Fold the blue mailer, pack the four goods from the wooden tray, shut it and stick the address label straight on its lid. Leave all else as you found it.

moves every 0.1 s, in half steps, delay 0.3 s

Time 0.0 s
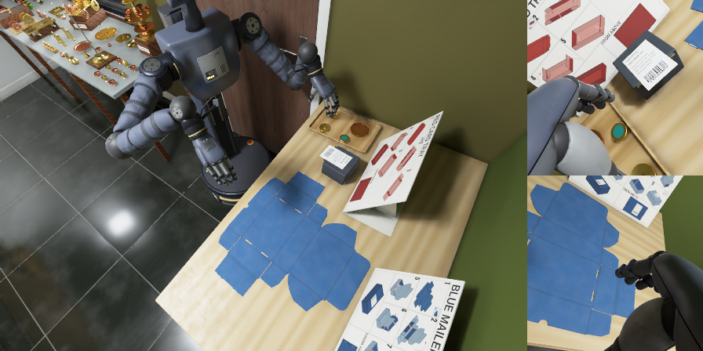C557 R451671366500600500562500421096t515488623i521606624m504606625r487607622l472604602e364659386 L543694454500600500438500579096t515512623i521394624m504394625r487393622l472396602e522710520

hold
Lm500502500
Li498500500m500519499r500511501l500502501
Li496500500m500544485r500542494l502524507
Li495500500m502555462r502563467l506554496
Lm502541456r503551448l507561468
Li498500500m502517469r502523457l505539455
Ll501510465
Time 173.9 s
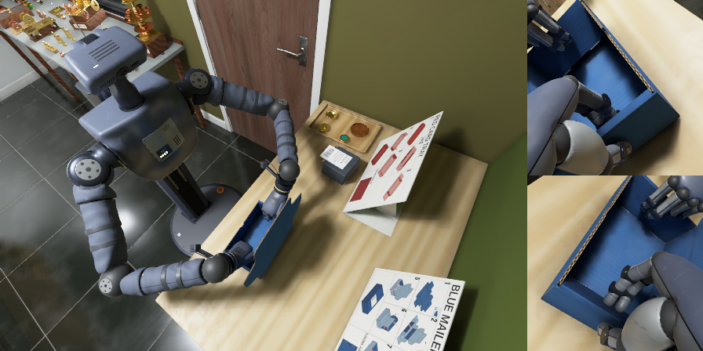C557 R459728304493599488553513584016t516531623i523561623m506562622r490542558l479541553e375689283 L488733351503600503562496578003t516464624i523445623m505446623r490457556l478458551e499686445

R495518493524498486500t502523492i499491497m499492497
R497518495519500490500i499490497m499491497r500500499
Rt503522491i499488496
R498516499508500496500i498487496m500490496 Lt498469485i498515493m500508496
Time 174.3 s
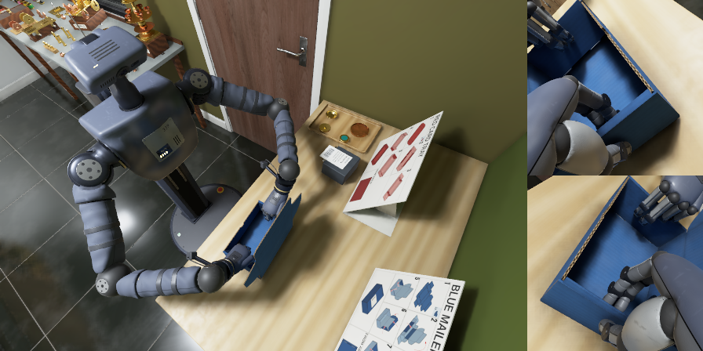C557 R458728304500600500554500584013t515534622i523561624m506562623r490542558l479541553e372690283 L488733351503600502562497578003t516464624i523445623m505446623r490457556l478458551e499686445

R500516497516498493500t503522491i498486495m500489495r500501499l500500499
R498516496523498488500
R498516496524500486500t503523490i498485494m499487494
R497516497524500486500
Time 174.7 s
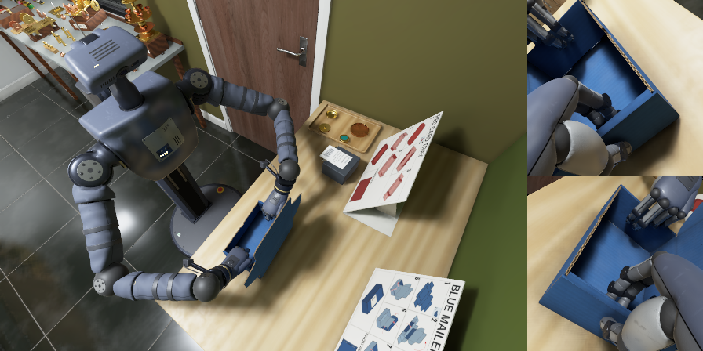C557 R458729303506599508554490584011t516536622i523562625m506562624r490542558l479541552e369692283 L488733351502600502562497578003t516464624i524445623m505446623r490457556l478458551e499686445

R497516497524500486500i497483494m499486493r500500499l500501499
R498516499516500490500
R500514500508500496500t503521492i497482493m500484492
hold
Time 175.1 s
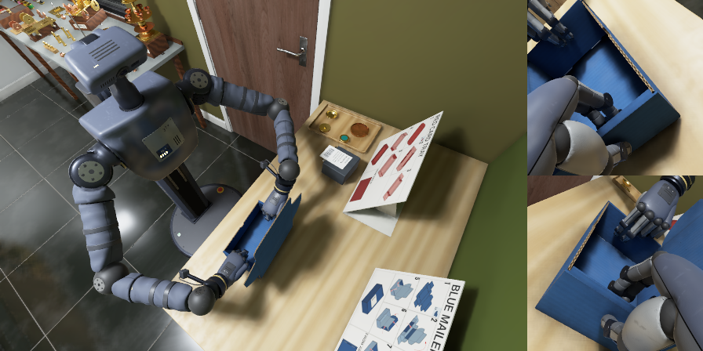C557 R458729303516596525551471581010t516538621i524563625m506563624r490543557l478541552e365696285 L488733351503600502562497579003t516464624i525445623m506447623r490457556l478458551e499686445

Rt503519493i497481492m500483491 Lt499469485i495516492
hold
R500516503500498500500t502515495i498482493m498485492
R502522504497498503500t502512496i499484494m498486492
R502528504495500506500t502510497i499485495m499487493
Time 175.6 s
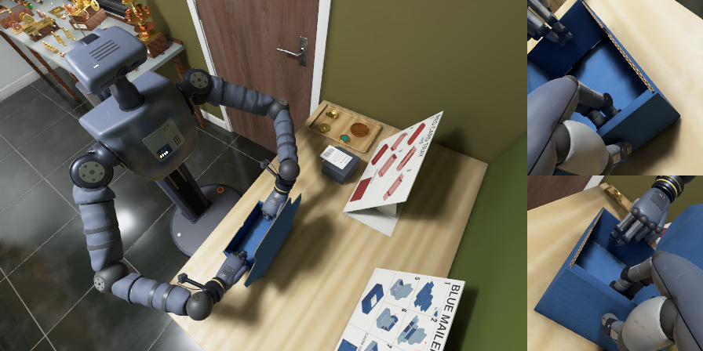C557 R458729302519594529551465579009t516540621i523564625m507564625r490543556l478542551e364697286 L488733351502600502562497579003t516464624i524445623m506446623r490457556l478458551e499686445

R502534504494500508500t502513496i499488496m500492497
R502536504492500506500t501513496i499490497m499493498
R502534504491500508500t501512496
R502532507487500513500m500494498e507494495
